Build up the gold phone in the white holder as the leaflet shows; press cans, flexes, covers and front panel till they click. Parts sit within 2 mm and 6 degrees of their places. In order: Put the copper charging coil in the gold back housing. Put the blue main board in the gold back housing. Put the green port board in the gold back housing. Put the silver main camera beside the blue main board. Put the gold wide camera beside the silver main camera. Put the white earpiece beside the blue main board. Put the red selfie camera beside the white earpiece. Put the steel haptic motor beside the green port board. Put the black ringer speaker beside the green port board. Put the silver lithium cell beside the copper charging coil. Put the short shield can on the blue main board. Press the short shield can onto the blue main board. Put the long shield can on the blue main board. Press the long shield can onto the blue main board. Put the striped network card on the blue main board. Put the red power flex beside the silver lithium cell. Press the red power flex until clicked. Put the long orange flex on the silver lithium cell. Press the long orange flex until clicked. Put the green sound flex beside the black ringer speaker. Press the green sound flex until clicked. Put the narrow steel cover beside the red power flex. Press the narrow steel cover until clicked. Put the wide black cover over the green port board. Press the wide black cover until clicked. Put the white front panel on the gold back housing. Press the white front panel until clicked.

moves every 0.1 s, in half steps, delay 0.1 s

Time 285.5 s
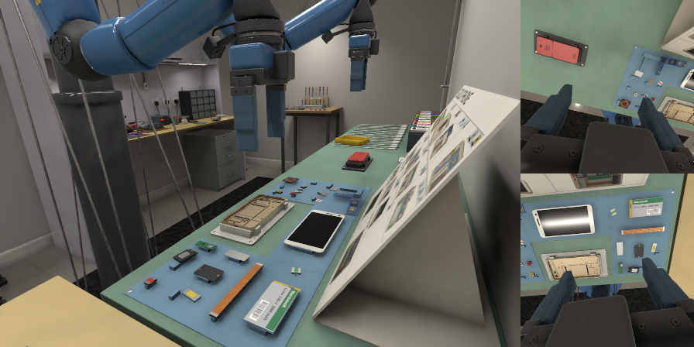C517 R501519355500600500460500408094e428481378 L567505453500600500460500408094e493470472

hold
B502500498
B509500492
B517500484
B522500479
B524500477
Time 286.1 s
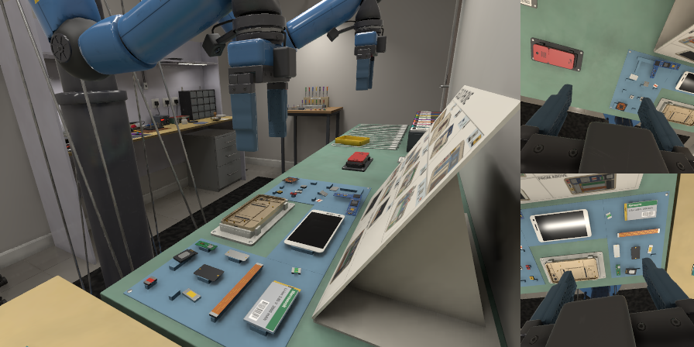C517 R503519349500600500456500410094e431481375 L572505444500600500456500410094e500470466

B524500477
B519500481
L495496503 B512500488
hold
hold
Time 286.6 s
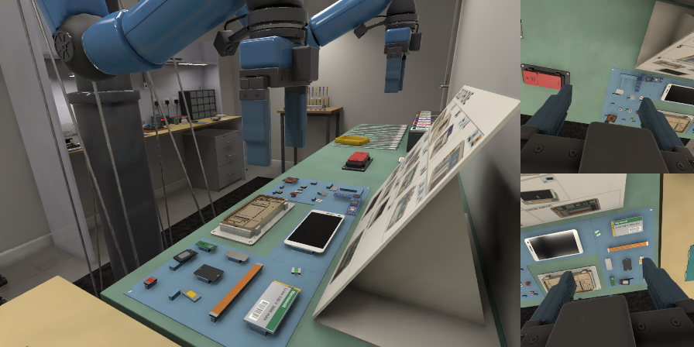C517 R506520339500600500451500413094e435481370 L581505430500600500451500413094e509470457

hold
hold
hold
hold
hold
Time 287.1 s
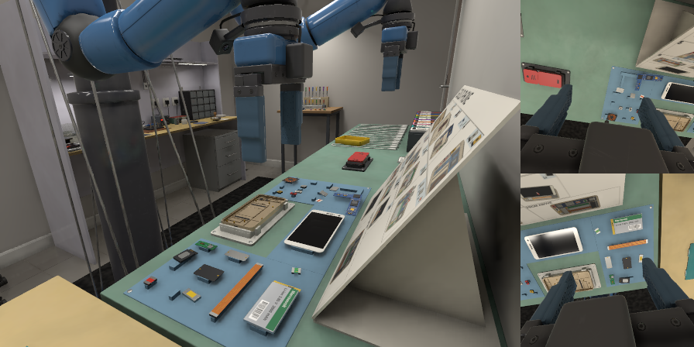C517 R506519339500600500451500413094e434481370 L581505430500600500451500413094e509470457

hold
hold
hold
R491508501500490500460 L489510503500500500460
R483520501500478500460 L478524504500502500460
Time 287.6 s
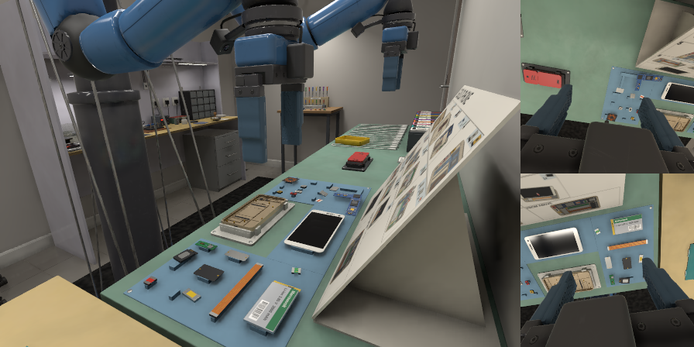C517 R504521340500600500456500410093e434482370 L579507431500600500451500413094e508471457

R465536504500458500460 L458544508500502500460
R450550508500440500460 L437560514500502500500
R439560508500430500460 L421572518500504500460
R436564510500426500460 L418576516500506500500
R436564510500424500500 L418580516
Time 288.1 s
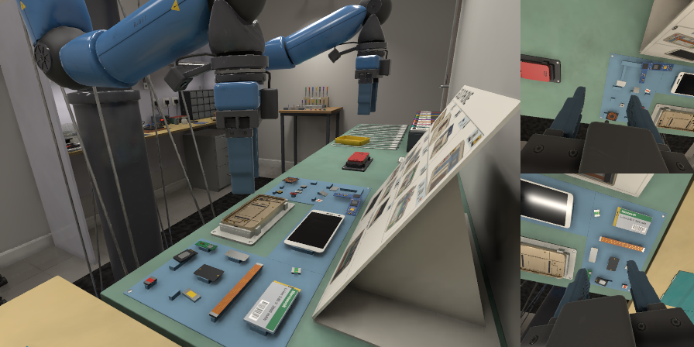C517 R490536342500600500515500401051e420485375 L560525435500600500448500415049e490480463

R437564508500424500500 L419580517500504500500
R439566508500424500500 L421580518500504500500
R439566508498424499500 L422580516500504500500
R441562509498428499500 L419580517500504500500
R445556508500434500500 L419578517498504499500
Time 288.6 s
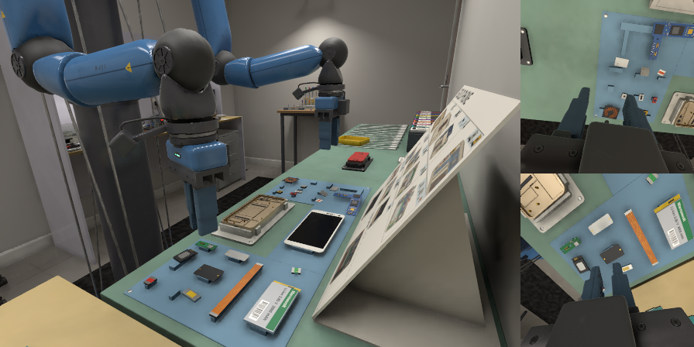C517 R473554344500600500576500435017e405486383 L538547440500600500445500417049e468486472

R458540506500450500500 L424574516498504499500
R474524504500470500500 L431568514500504500500
R489512501500486500500 L450550512
L471530506500502500500
L487514502
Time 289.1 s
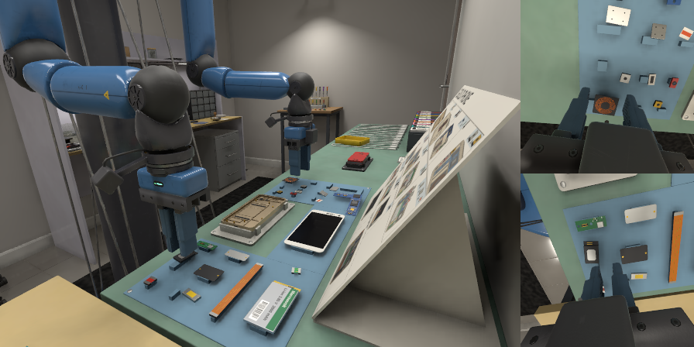C517 R468559345500600500587500452017e401486385 L524561443500600500442500418049e455486478

hold
hold
hold
L500514500
L500530500
L500526500
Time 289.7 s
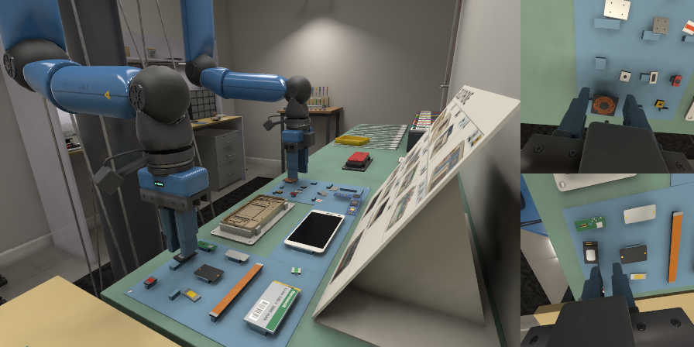C517 R468559345500600500587500451017e401486385 L524564443500600500442500418049e455486478

L500514500
hold
L500500500
L500498500500500500488
hold
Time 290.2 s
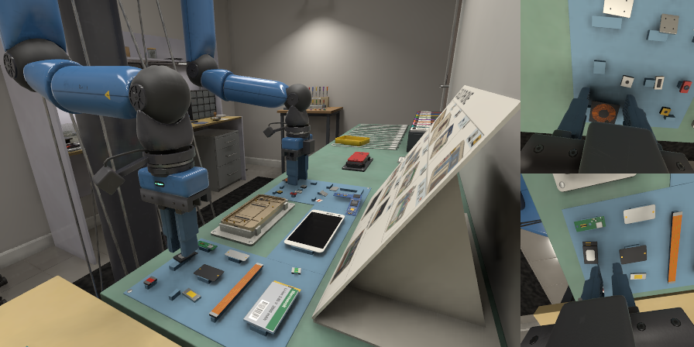C517 R468559345500600500587500451017e401486385 L524567443500600500442500418049e455486478

hold
hold
hold
L500500500
L500500500500500500496
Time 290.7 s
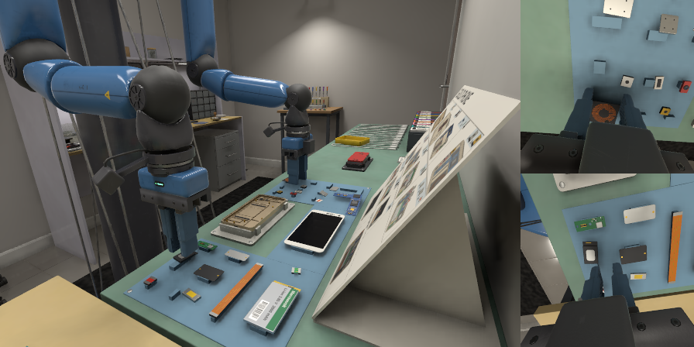C517 R468559345500600500587500451017e401486385 L524567443500600500442500418040e455486478

hold
hold
L500488500
L499474498
L492470485
L489476480
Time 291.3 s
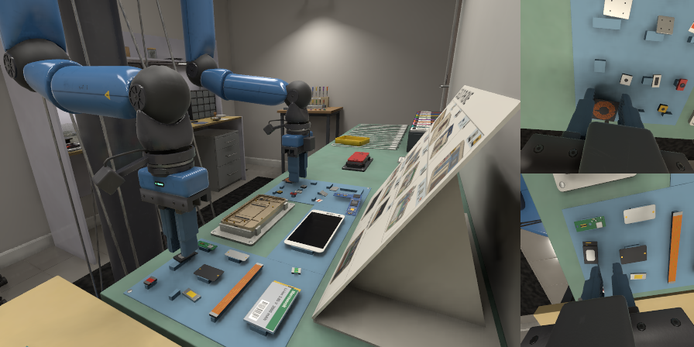C517 R468559345500600500587500451017e401486385 L524563442500600500442500418036e455486478

L493488488
hold
hold
L507504512500500500513
L512508522
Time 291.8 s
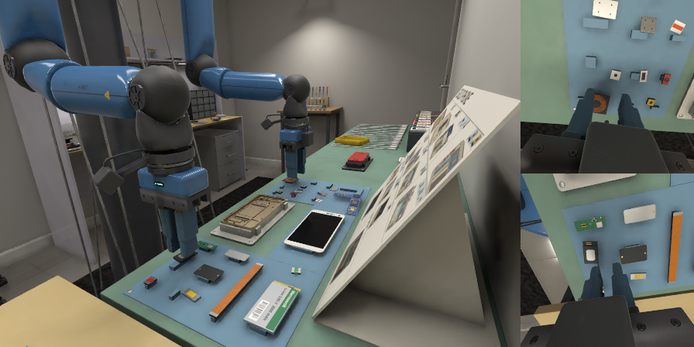C517 R468559345500600500587500451017e401486385 L523561440500600500442500418036e455486478

L508506515
hold
L500498500
hold
hold
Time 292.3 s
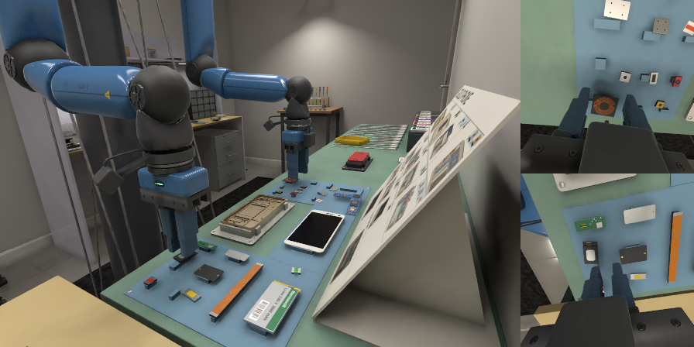C517 R468559345500600500587500451017e401486385 L524562443500600500442500418049e455486478

hold
L499516502
L499530502
L500524500
L501512498
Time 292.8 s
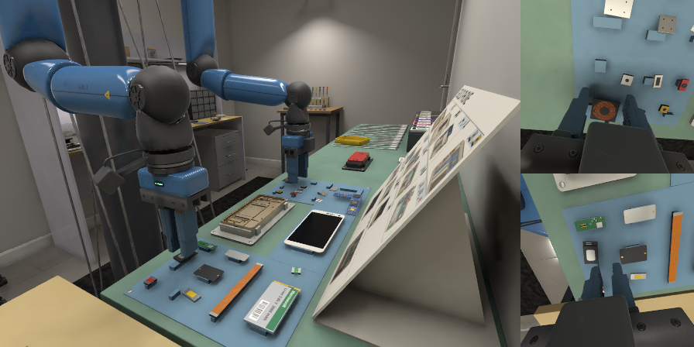C517 R468559345500600500587500451017e401486385 L524566443500600500442500418049e456486478

L500506500
hold
hold
L498498499500500500488
hold
L500500500
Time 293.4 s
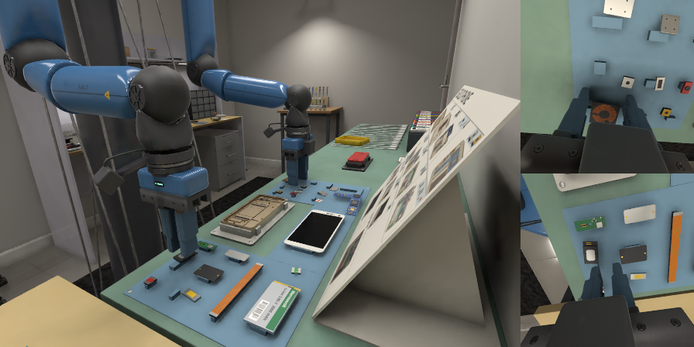C517 R468559345500600500587500451017e401486385 L524567443500600500442500418044e456486478

hold
hold
hold
L500488500500500500496
L499474498
L494470486
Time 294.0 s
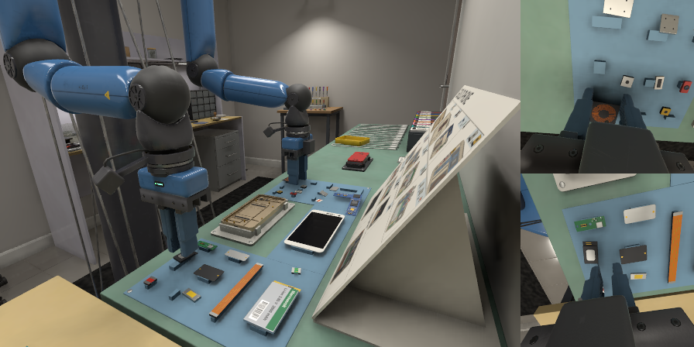C517 R468559345500600500587500451017e401486385 L524564443500600500442500418039e455486478

L485472468
L469474436499496502500
L457476407499494502500
L451486393498494499500
L447494385498494499500
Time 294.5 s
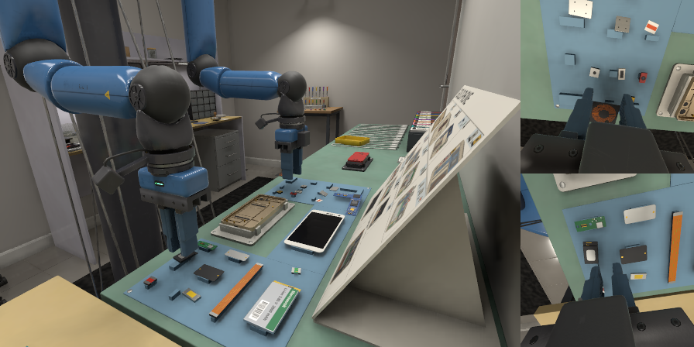C517 R468559345500600500587500451017e401486385 L516558427500600501445501417039e458486478

L444500382498494501500
L444500382498494501500
L447500387499494502500
L452502397499494502500
L467510425
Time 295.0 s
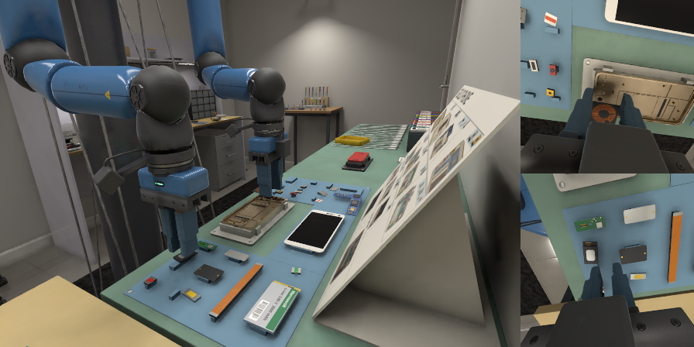C517 R468559345500600500587500451017e401486385 L500558394501600501450501413039e466485464

L479516454498498501500
L490512478
hold
hold
hold
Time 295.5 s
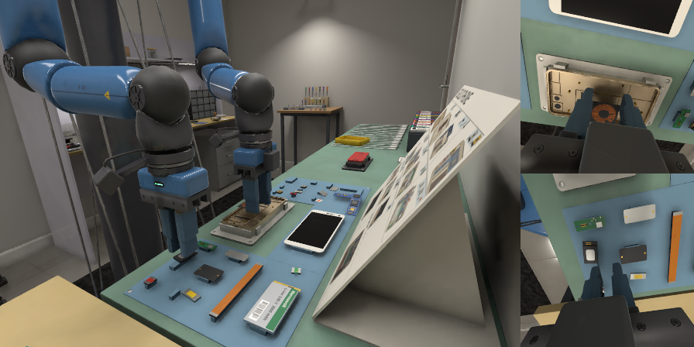C517 R468559345500600500587500451017e401486385 L497561387500600500451500413039e467484459

L502508501
L502518501
L502516501
L500508500500500500510
L499502502500500500505
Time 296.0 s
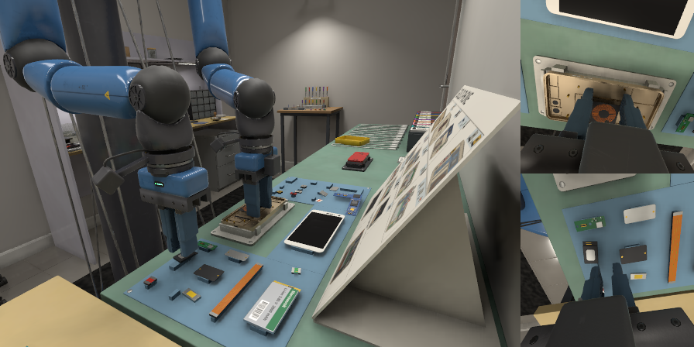C517 R468559345500600500587500451017e401486385 L497563387500600500451500413039e468484459

hold
L500500500
hold
hold
hold
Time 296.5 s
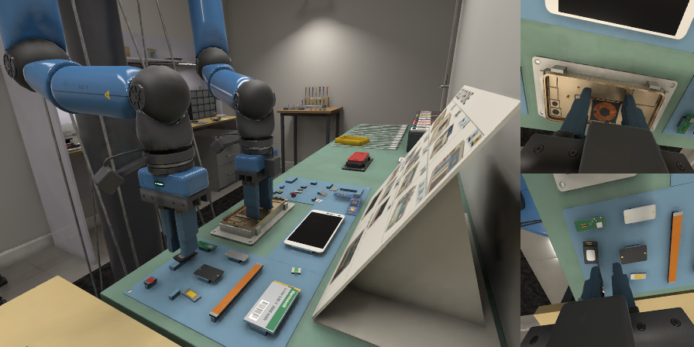C517 R468559345500600500587500451017e401486385 L497564387500600500451500413044e468484459

hold
L500490500
L501480502500498500480
L512474508
L529472513502500499500
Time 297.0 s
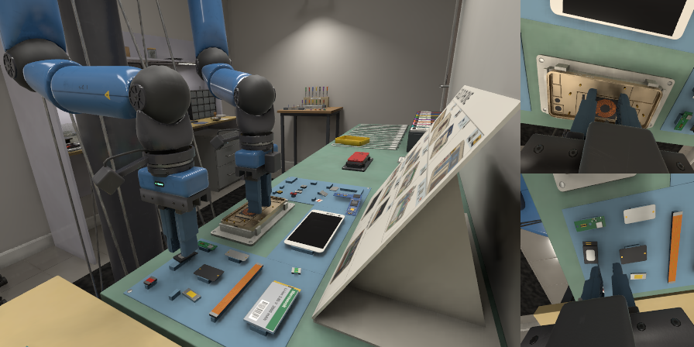C517 R468559345500600500587500451017e401486385 L499559389500600500451500413024e467484460

L559480526504498499500
L586492539505498497500
L601498546506498495500
L606500549507496496500
L608500552507496496500
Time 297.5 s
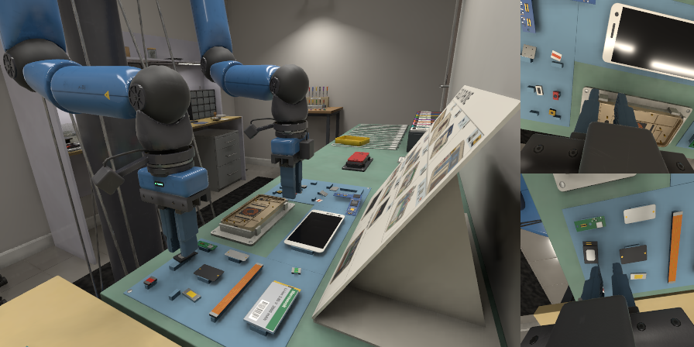C517 R468559345500600500587500451017e401486385 L524557399502600505454505411024e473484458

L608500552506496495500
L602504548506496495500
L593510543506498495500
L567516533
L542518519503500497500
